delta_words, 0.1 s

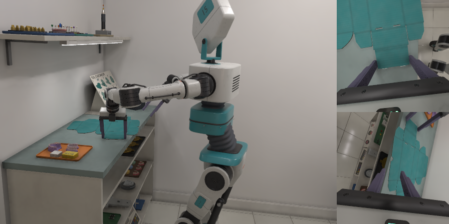R -109 462 1879, -58 76 -29, -79 -61 -2, 50. L -269 532 1589, -1 95 31, 100 0 3, 107. Base. Camera 547, 1 24 97, 100 -4 0

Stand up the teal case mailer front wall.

R left 1 L down 1 near 3 tipaway 0 close 6 B500500500
